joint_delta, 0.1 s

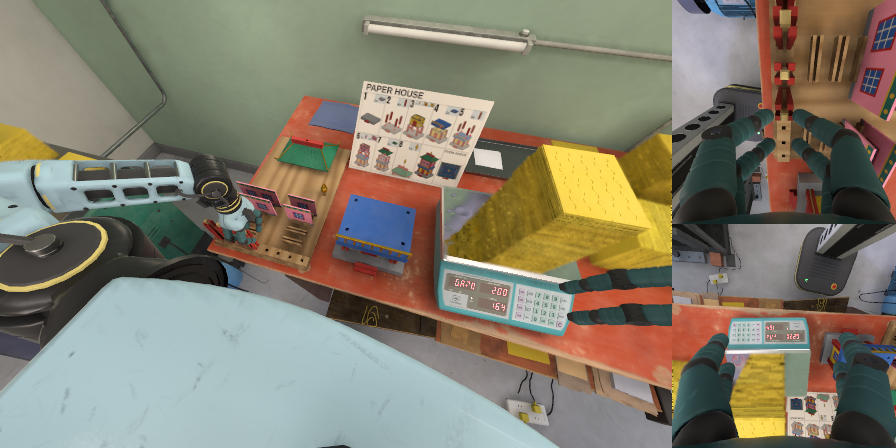R joints 149 83 -120 136 -65 105 133, 302 -281 1196, 0 0 -100, -21 98 0, 112, tips 19 -66 131, 19 66 131, -19 66 131, -19 -66 131. L joints 76 103 -108 135 -111 66 45, 272 370 932, 0 0 -100, 99 15 0, 19, tips 19 16 131, 19 -18 131, -19 -17 131, -19 17 131. Torso joints 798. Base. Head 25 60. Camera 112 29 1481, 45 21 -87, 43 -91 0

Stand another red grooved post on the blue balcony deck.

Rt500500500i500500500m500500500r500500500 L487484486486482476511483t500496500i500504500m500505500r500496500 B500500500
